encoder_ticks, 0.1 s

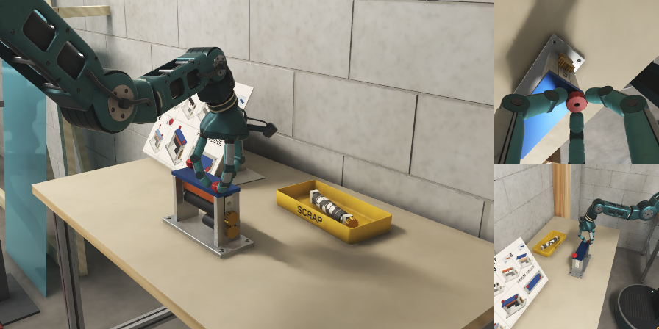R joints -12 38 63 -5 -71 -170, 599 108 151, -17 -1 -99, -98 -5 17, 27, tips 0 -22 152, 18 11 152, -19 11 152. Torso joints 810. Base. Camera -101 -651 552, 68 66 -33, 70 -72 0
1907,2479,2762,1989,1241,114,27,0,-22,152,18,11,152,-19,11,152,810,0,0,2048

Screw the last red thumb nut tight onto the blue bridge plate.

1907,2479,2762,1989,1240,115,10,0,-19,152,13,7,151,-14,9,151,810,0,0,2048
